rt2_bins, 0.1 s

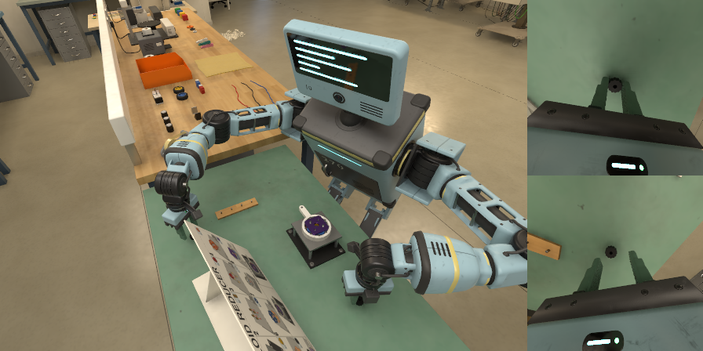R 656 -231 59, 1 1 -100, 95 32 1, 48. L 457 286 19, 0 -1 -100, -72 70 0, 23. Base. Camera 860 370 809, -50 -54 -68, -70 71 -5

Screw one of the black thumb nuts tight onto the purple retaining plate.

0 128 128 128 128 128 128 143 128 128 135 128 128 128 222 128 128 128
